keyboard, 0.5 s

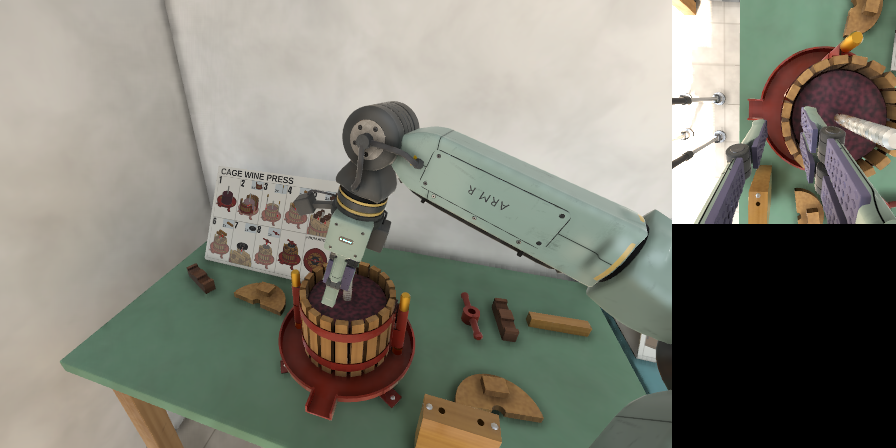R -2 333 376, -22 97 7, 28 -1 96, 32. Base. Camera 615, 0 51 86, 100 0 0

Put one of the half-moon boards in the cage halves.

> d85 f36 s59 k3 q2 l13 z26
